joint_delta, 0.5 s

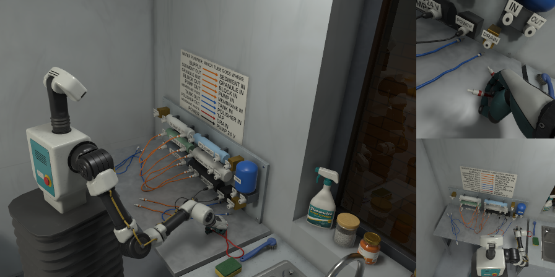R joints 3 27 95 27 -57 23, 477 -365 817, 7 23 -97, 96 -27 0, 5, tips 17 32 106, 18 61 108, 6 44 70, -10 40 64, -21 40 58. Torso joints 397. Base. Camera -600 -1219 1970, 68 58 -44, 66 -75 5

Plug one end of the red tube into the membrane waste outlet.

R498509517503487510504t500497501i499503500m500500504r500500502l500500501
